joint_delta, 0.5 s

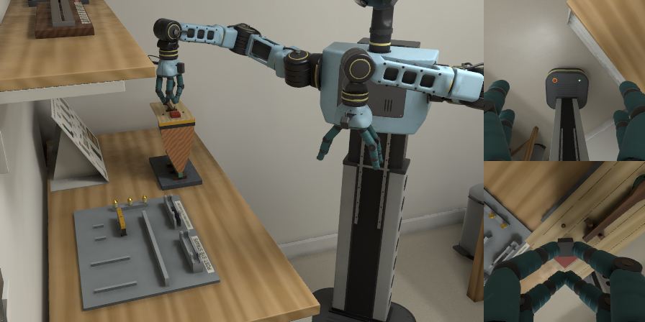R joints 74 123 -63 98 -80 101 -22, 216 -624 298, 1 -2 -100, -100 0 -1, 9, tips 19 -11 130, 19 15 130, -19 5 130, -19 -4 130. L joints 104 18 -85 83 -78 101 -23, 472 28 311, 0 0 -100, 0 -100 0, 112, tips 19 66 131, 19 -66 131, -19 -66 131, -19 66 131. Torso joints 763. Base. Camera 1622 275 822, -83 -38 -41, -41 91 -1

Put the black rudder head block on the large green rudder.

R497494502495500504497491t500518491i500467480m500472481r500528481 L499498499493499500495500 B440499501
